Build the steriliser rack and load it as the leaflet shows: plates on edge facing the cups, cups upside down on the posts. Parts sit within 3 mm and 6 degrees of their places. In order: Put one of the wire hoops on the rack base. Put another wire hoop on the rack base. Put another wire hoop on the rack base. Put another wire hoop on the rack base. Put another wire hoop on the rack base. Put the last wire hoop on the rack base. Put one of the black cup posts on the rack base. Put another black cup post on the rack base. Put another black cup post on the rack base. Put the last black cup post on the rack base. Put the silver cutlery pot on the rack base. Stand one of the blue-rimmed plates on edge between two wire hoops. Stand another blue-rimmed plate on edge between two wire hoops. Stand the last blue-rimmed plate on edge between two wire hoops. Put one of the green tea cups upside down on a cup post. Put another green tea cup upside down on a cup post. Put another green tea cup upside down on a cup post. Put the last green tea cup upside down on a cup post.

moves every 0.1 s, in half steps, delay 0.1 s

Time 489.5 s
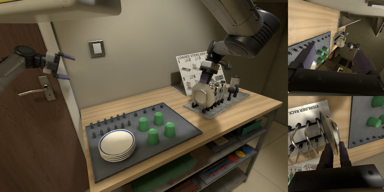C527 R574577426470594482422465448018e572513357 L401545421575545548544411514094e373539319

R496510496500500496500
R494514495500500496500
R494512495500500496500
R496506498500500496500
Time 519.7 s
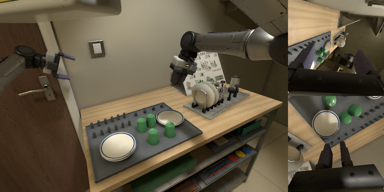C527 R529565396467594506407469482022e576512319 L401545421575545548544411514094e373539319

R519552486498536518500
R519552486501536516500
R517552488501536516500
R517552488500534518500
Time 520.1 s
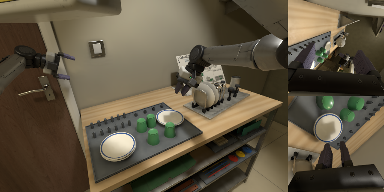C527 R533576393459590515410457506022e574512311 L401545421575545548544411514094e373539319

R519552488498534518500
R519552488499536516500
R519550488499536516500
R519552486499536516500
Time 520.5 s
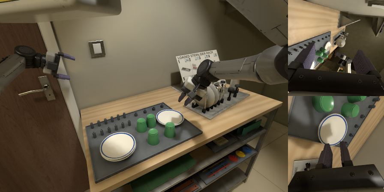C527 R537586391453584526420447528022e569515305 L401545421575545548544411514094e373539319

R519552488500534518500
R519556488501534516500
R519558488499532516500
R513560491499524510500
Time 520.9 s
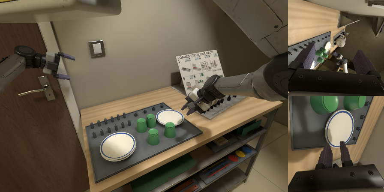C527 R541597388451579537436438546022e563520300 L401545421575545548544411514094e373539319

R506554497499512506500
R500534500
hold
R502502500500500498500
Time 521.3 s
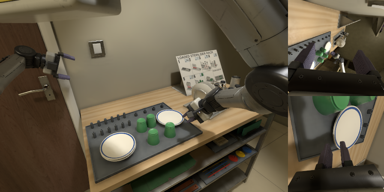C527 R542606387450576541443435551022e557525301 L401545421575545548544411514094e373539319

hold
R498502502
R493514507
R487526515502500498500
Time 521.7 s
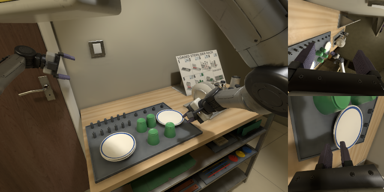C527 R542607388451577541443436551022e557526301 L401545421575545548544411514094e373539319

R482532520
R482532518
R487526515500500498500
R489518511
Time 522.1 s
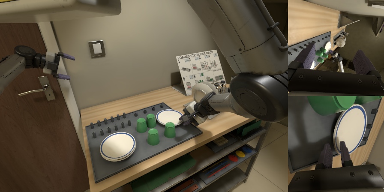C527 R539613391451577542442436550022e553530305 L401545421575545548544411514094e373539319

R491514507
R493512505
R496508504
hold
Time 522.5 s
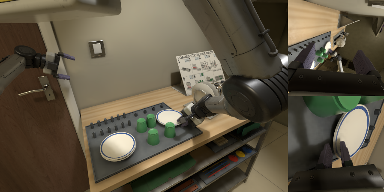C527 R537616393452577542442436550022e551532308 L401545421575545548544411514094e373539319

hold
R498502502500500500478
hold
hold
hold
